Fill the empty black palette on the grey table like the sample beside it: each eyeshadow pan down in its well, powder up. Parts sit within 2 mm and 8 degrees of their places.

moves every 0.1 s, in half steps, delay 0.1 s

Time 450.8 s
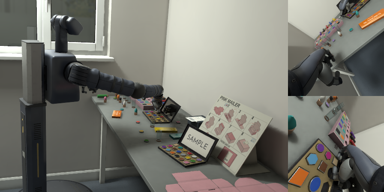C515 R538668782529595511474496597020t517523606i517571608m506544573r491541565l479539558e500608684 L413650814502600504403503475022t516479606i517428608m506457574r491460566l479461559e331654787

R500488500
R497480500
R487468500500498500500
R473462501500492500500
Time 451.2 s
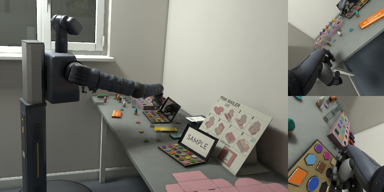C515 R537665782529595511474496597020t517523606i517571608m506544574r491540566l479539559e500607683 L413651814502600504403503475022t516479606i517428608m506457574r491460566l479461559e331654787

R445470503500486500500
R418482506500480500500e508488481
R401490507499474502500e506490490
R396492511499472502500
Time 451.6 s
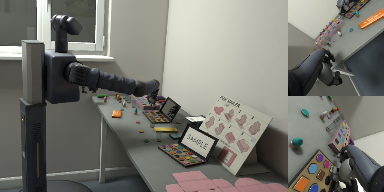C515 R526659783529595514465497594020t517523606i517571608m506544574r491540566l479539559e502604679 L413651814502600504403503475022t516479606i517428608m506457574r491460566l479461559e331654787

R395496515500472500500
R395500518500472500500
R396506519499474502500
R398510518499474502500
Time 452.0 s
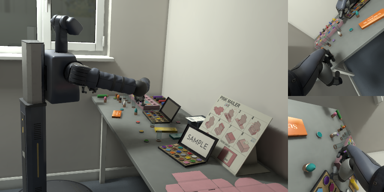C515 R504658787525595519447497585020t517523606i517571608m506544574r491540566l479539559e502604680 L413650814502600504403503475022t516479606i517428608m506457574r491460566l479461559e332654787

R396510513502476501500e492502522
R399510510502480501500e492502522
R424520506500484500500
R451534502499490502500
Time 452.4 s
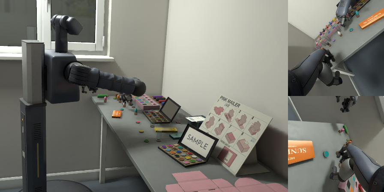C515 R482660790521595523433497574020t517523606i517571608m506544574r491540566l479539559e500605685 L413650814502600504403503475022t516479606i517428608m506457574r491460566l479461559e332654787

R477534502
R494522500
R501510498
hold
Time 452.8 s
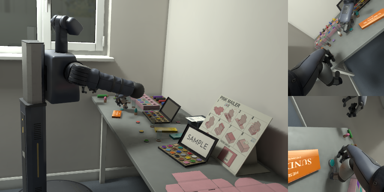C515 R475666791519595524430497571020t517523606i517571608m506544574r491540566l479539559e498609687 L413651815502600504403503475022t516479606i517428608m506457574r491460566l479461559e332654787

hold
hold
hold
R501514498t500505500i500495500
R501526498
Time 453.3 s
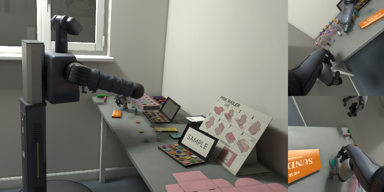C515 R475667791519595524430496571020t517523606i517571608m506544574r491540566l479539559e498609687 L413650814502600504403503475022t516479606i517428608m506457574r491460566l479461559e332654787

R500524500i500495500
R500510500i501495500
Rt500497500i500499500
Rt500498500i500499499m500499499r499500499l500500499
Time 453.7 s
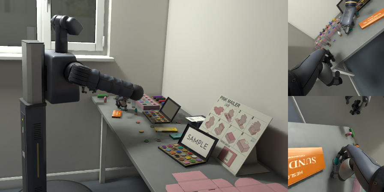C515 R475671791519595524430496571013t517527606i517566608m506544574r491540566l479539559e498612687 L413650814502600504403503475022t516479606i517428608m506457574r491460566l479461559e332654787

Rt500501499i500498499m500499498r499500498l500500498
Rm500500497r500500497
R500500500r500501498l501500498
Rm500500498r500501498
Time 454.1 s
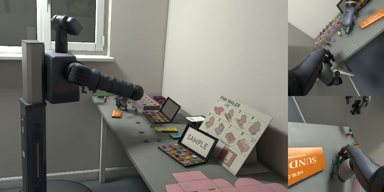C515 R475671790519595524430497571013t517526606i518565607m507544571r490540564l478539558e498612687 L413651814502600504403503475022t516479606i517428608m506457574r491460566l479461559e332654787

R500498500
R500488500
R504476501
R521464500500498500500
R545460497
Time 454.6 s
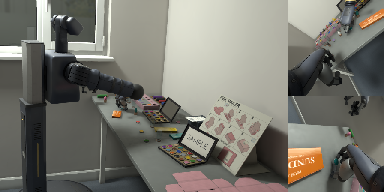C515 R476668791519595524430497571013t517526606i517565608m507543570r490541562l479539557e498611687 L413651814502600504403503475022t516479606i517428608m506457574r491460566l479461559e332654787

R575472493500500500500
R594486489500504500500e509490484
R604492481500512500500
R606492478500516500500
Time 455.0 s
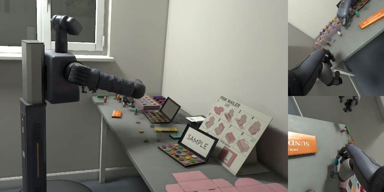C515 R490663789519595524430497571013t517526606i517565608m507543570r490541562l479539557e500608684 L413650814502600504403503475022t516479606i517428608m506457574r491460566l479461559e332654787

R603494472500516500500
R601496471500514500500
R603498470501512498500
R603496470501510498500
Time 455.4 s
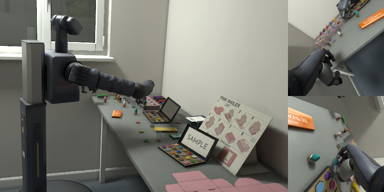C515 R512661783522595522438496579013t517526606i517565608m507543570r490541562l479539557e501608679 L413650814502600504403503475022t516479606i517428608m506457574r491460566l479461559e332654787

R601490468498512499500e503486500
R594490470498516499500e503482503
R571508476500516500500
R543532484500510500500
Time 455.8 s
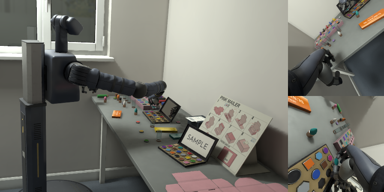C515 R534660776524595519446497584013t517526606i517565608m507543570r490541562l479539557e502606679 L413650814502600504403503475022t516479606i517428608m506457574r491460566l479461559e331654787

R519534493
R507522498
R500508500
hold
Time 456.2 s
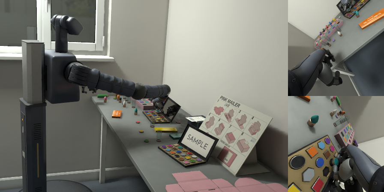C515 R540665774525595518450496586013t517526606i517565608m507543570r490541562l479539557e501609680 L413651814502600504403503475022t516479606i517428608m506457574r491460566l479461559e331654787

R499500502500502500500
hold
R500500500
hold
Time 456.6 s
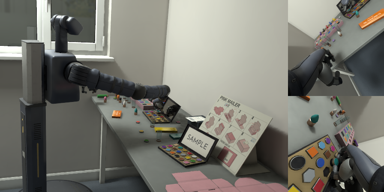C515 R540666774525595518451496587013t517526606i517565608m507543570r490541562l479539557e501609680 L413651814502600504403503475022t516479606i517428608m506457574r491460566l479461559e331654787

hold
R500504500
R501508498
R501508498
R500506500
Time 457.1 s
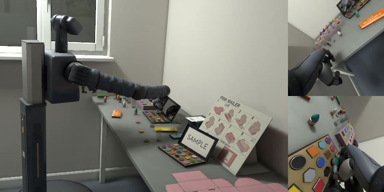C515 R540667774525595518451496587013t517526606i517565608m507543570r490541562l479539557e501609681 L413650814502600504403503475022t516479606i517428608m506457574r491460566l479461559e331654787

hold
hold
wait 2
Ri500499500
Rt500498500i500502500
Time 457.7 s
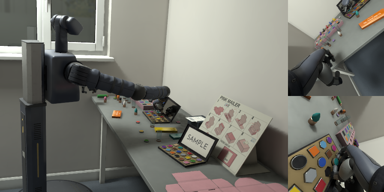C515 R540667774525595518451496587013t517526606i517565608m507543570r490541562l479539557e500610681 L413650814502600504403503475022t516479606i517428608m506457574r491460566l479461559e331654787

Rt500497500i500503500
Rt500496500i500504499
Ri499504500m500500501r500500501
Rt500499500m500500502r500500502l500500502
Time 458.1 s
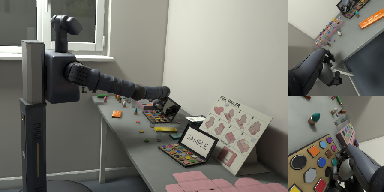C515 R540667774525595518451496587018t517523606i517569607m507543570r490541562l479539557e500610681 L413650814502600504403503475022t516479606i517428608m506457574r491460566l479461559e331654787

Rm500500503
Ri500501500r500500502
R500498500
R500492500
R501484498t500500501l500500501
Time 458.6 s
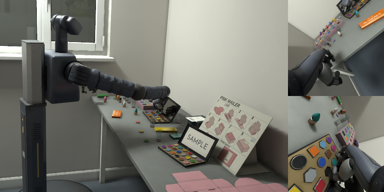C515 R540667774525595518451496587020t517523606i517571608m507543573r490540565l479539558e500610681 L413651814502600504403503475022t516479606i517428608m506457574r491460566l479461559e331654787

R500474494500502500500m500500501r500500501
R497460485500504500500
R494456464499510502500
R489460436499518504500e526470412
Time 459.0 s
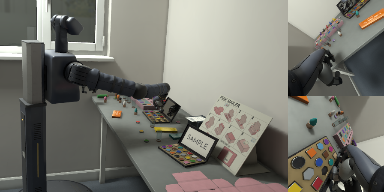C515 R540660772526595518453497588020t517522607i517571608m506543574r490540566l478539559e502607677 L413651815502600504403503475022t516479606i517428608m506457574r491460566l479461559e331654787

R485470413498524506500
R483476401498528506500
R482482398498530509500
R482482398498532509500
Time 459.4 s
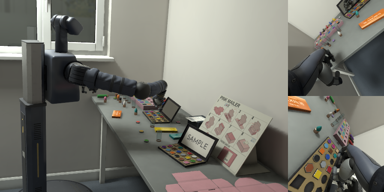C515 R536654753525596511470497595020t517522607i517571608m506543574r490540566l478539559e506601655 L413650814502600504403503475022t516479606i517428608m506457574r491460566l479461559e331654787

R481482399498534509500
R482482398498534509500
R481486396499534510500
R481488396499534510500
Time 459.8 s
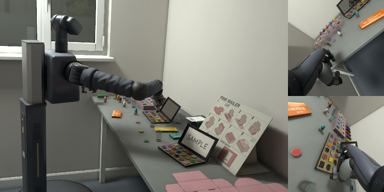C515 R532651731521598505495496600020t517522607i517571608m506543574r490540566l478539559e503597632 L413651814502600504403503475022t516479606i517428608m506457574r491460566l479461559e331654787

R481492396499534510500
R479496395499534510500
R479502395501534508500
R478506397502534510500
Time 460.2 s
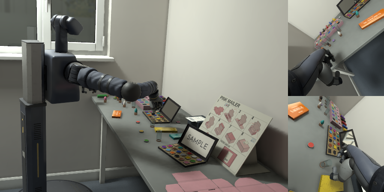C515 R528649708515599501520496598020t517522607i517571608m506543574r490540566l478539559e493593611 L413651814502600504403503475022t516479606i517428608m506457574r491460566l479461559e331654787

R478510397502534510500
R478512397501532508500
R479514395502530507500
R479516395502530507500
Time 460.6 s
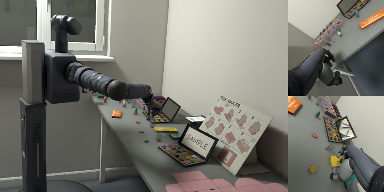C515 R522652686509600499544496590020t517522607i517571608m506543574r490540566l478539559e478588594 L413650814502600504403503475022t516479606i517428608m506457574r491460566l479461559e331654787

R482514395505530507500e415472443
R482510395505528507500
R482514398503526505500
R485530400503524505500
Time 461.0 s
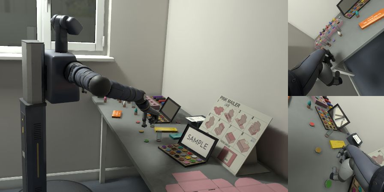C515 R518654663505600501562496578020t517522607i517571608m506543574r490540566l478539559e460582583 L413650814502600504403503475022t516479606i517428608m506457574r491460566l479461559e331654787

R491544424502518504500
R498556456500510503500
R503552484
R507534498
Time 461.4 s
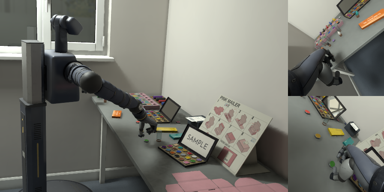C515 R516664649503600503571496571020t517522607i517571608m506543574r490540566l478539559e451578579 L413650814502600504403503475022t516479606i517428608m506457574r491460566l479461559e331654787

R506514502
R503504500
hold
hold
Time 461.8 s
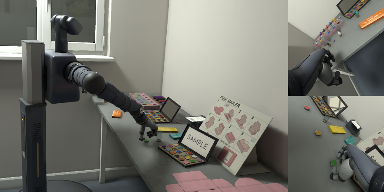C515 R517667649503600502571497571020t517522607i517571608m506543574r490540566l478539559e454579580 L413650814502600504403503475022t516479606i517428608m506457574r491460566l479461559e331654787

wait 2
R499514502t501505500i501495500
R497526500
R499522502i500495500
R500510500t500502500i500495500
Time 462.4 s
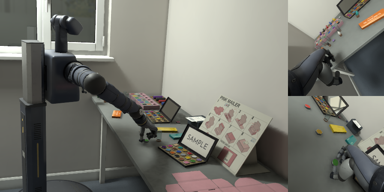C515 R517670650503600502571497571015t517526607i518568608m506543574r490540566l478539559e455580581 L413650814502600504403503475022t516479606i517428608m506457574r491460566l479461559e331654787

R500502500t499498500i500499500
Rt499498499m500500499r500500498l500500499
Rt500500499i501498499m500500497l501500498
Rt500502499r500500497
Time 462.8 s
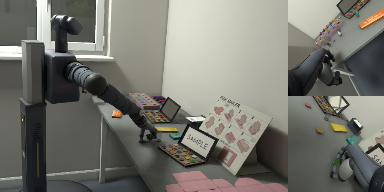C515 R517671650503600502571497571014t517525606i517566608m507543574r490540566l478539559e456580581 L413650814502600504403503475022t516479606i517428608m506457574r491460566l479461559e331654787

Rl500500498
Rt500501500i500498500m500500499
R500498500m500500499l500500499
R500488500
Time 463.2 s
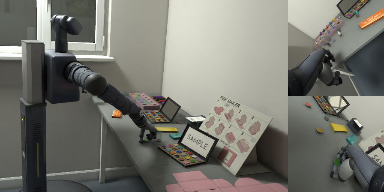C515 R517671650503600502571497571013t517526606i518565608m507543571r490540563l478539557e456580581 L413650814502600504403503475022t516479606i517428608m506457574r491460566l479461559e331654787

R500474500
R500452503e474496491
R500434506e469494490
R501416514
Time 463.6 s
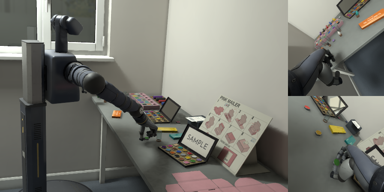C515 R517666650503600502571497571013t517526606i518565608m507543570r490540563l479539556e453579580 L413651814502600504403503475022t516479606i517428608m506457574r491460566l479461559e332654787

R502408525
R504426551
R507450577
R511476594
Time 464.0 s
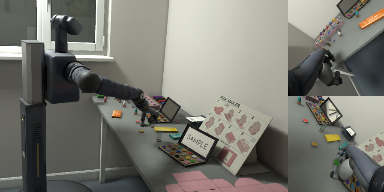C515 R517648656503600502571497571013t517526606i518565608m507543570r490540563l479539556e450578579 L412650814502600504403503475022t516479606i517428608m506457574r491460566l479461559e331654787

R513496598500496500500
R512504603500492500500
R515504602500490500500
R518504602501492498500
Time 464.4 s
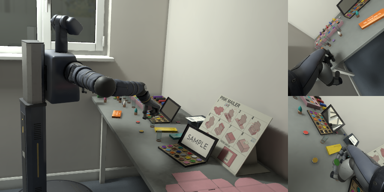C515 R520646676502600502569497573013t517526606i518565608m507543570r490540563l479539556e468584587 L413650814502600504403503475022t516479606i517428608m506457574r491460566l479461559e331654787

R518506602
R520508602500506500500
R522510600500512500500e575526588
R526512599501514498500e566520591
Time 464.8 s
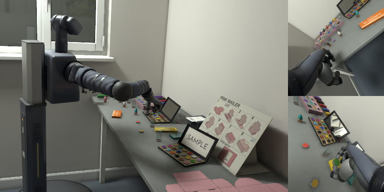C515 R524647698502600502567497574013t517526606i518565608m507543570r490540563l479539556e486591602 L413650814502600505403503475022t516479606i517428608m506457574r491460566l479461559e331654787

R530512597501514498500
R535514594
R541518591
R544534580501498498500
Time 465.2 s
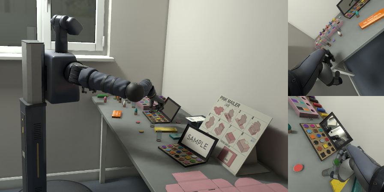C515 R531650719502600502573497568013t517526606i518565608m507543570r490540563l479539556e499596622 L413650814502600504403503475022t516479606i517428608m506457574r491460566l479461559e332654787

R540550566501494498500
R527562539500494500500
R513560516
R503546503501498498500
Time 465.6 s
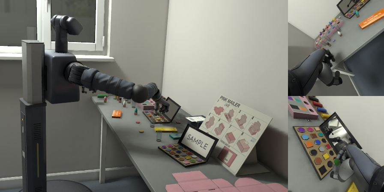C515 R539659734502600502572497570013t517526606i518565608m507543570r490540563l479539556e503602637 L413651815502600504403503475022t516479606i517428608m506457574r491460566l479461559e332654787

R498526499
R498510499
hold
R501500498
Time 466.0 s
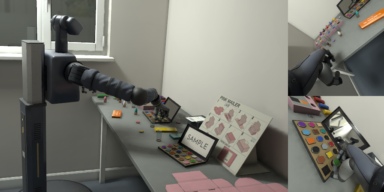C515 R539666734502600503571496570013t517526606i518565608m507543570r490540563l479539556e503605638 L413650814502600504403503475022t516479606i517428608m506457574r491460566l479461559e332654787

hold
hold
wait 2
R500508500
R500514500
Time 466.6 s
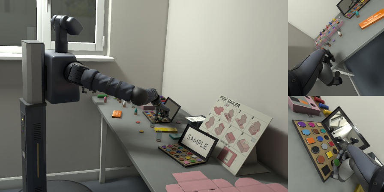C515 R540666734502600503571496570013t517526606i518565608m507543570r490540563l479539556e503605637 L413650814502600504403503475022t516479606i517428608m506457574r491460566l479461559e332654787

R500512500
hold
hold
hold
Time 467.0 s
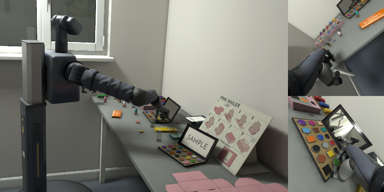C515 R540668734502600503571496570013t517526606i518565608m507543570r490540563l479539556e503606638 L413650814502600504403503475022t516479606i517428608m506457574r491460566l479461559e332654787

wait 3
R501498498
R501496498e501492498
R501498498e502494501
R500500500e502496501
hold
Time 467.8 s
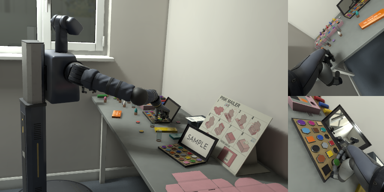C515 R540668734503600503571496570013t517526606i518565608m507543570r490540563l479539556e503605638 L413650814502600504403503475022t516479606i517428608m506457574r491460566l479461559e331654787

hold
hold
hold
Ri500499500
Rt500499500i500501500
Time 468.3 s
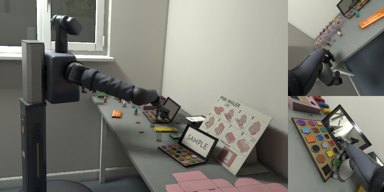C515 R540668734502600503571496570013t517526606i518565608m507543570r490540563l479539556e503605638 L413650814502600504403503475022t516479606i517428608m506457574r491460566l479461559e332654787

Rt500497500i500502500
Rt500496501i500504500
Rt499496500
Rt499499500i499504500m500500502r500500501l500500501
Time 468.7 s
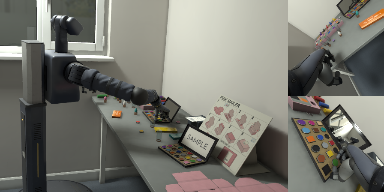C515 R540668734502600503571496570018t517523607i518568608m507543570r490540563l479539556e503605638 L413650814502600504403503475022t516479606i517428608m506457574r491460566l479461559e332654787

Ri499503499m500500503r500500502l500500502
Rt500501500
Rm500500502r500500502l500500502
R500496500
R500488500r500500501
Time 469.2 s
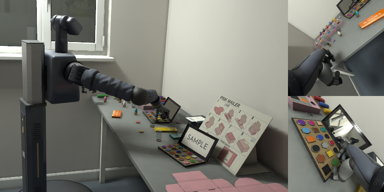C515 R540668734502600503571496570020t516523606i517571607m507543573r490540565l478539558e503605638 L413650814502600504403503475022t516479606i517428608m506457574r491460566l479461559e332654787

R500478500
R498464499
R494450495500502500500
R480438480502508501500
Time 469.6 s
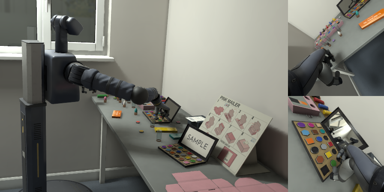C515 R540664734503600503571496570020t516523606i517571607m507543574r490540566l478539559e503603637 L413651814502600504403503475022t516479606i517428608m506457574r491460566l479461559e332654787

R464436462503512503500
R453452441506516505500
R449470427506520508500
R449484419508520509500e466480420
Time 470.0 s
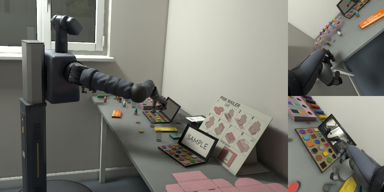C515 R533651726501600505577496564020t516523606i517571607m507543574r490540566l478539559e501599628 L413651815502600504403503475022t516479606i517428608m506457574r491460566l479461559e332654787

R450490417509520508500
R451502416510520506500
R453514417509522508500
R454524418509522508500
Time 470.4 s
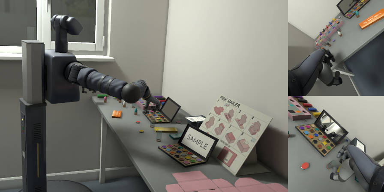C515 R522649709498599512586496551020t516523606i517571607m507543574r490540566l478539559e492595610 L413650814502600504403503475022t516479606i517428608m506457574r491460566l479461559e331654787

R457532418510522506500
R461536419510520506500
R469540423509518505500
R481550449506512502500
